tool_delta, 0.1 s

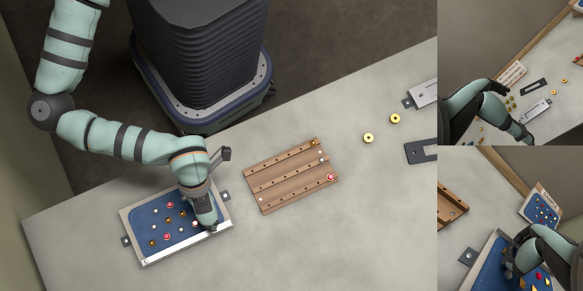R -25 1237 156, 0 100 0, 25 0 -97, 0, tips 15 36 90, 16 44 91, 6 37 54. L 424 970 523, 0 100 0, -54 0 84, 81, tips 13 10 103, 18 -89 104, 3 -90 105. Base. Camera 1265, 0 97 25, 100 0 0

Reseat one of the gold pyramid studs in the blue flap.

R500500500498500500500t503515489i503487490m500500501 L500500500500500500500 B500500500
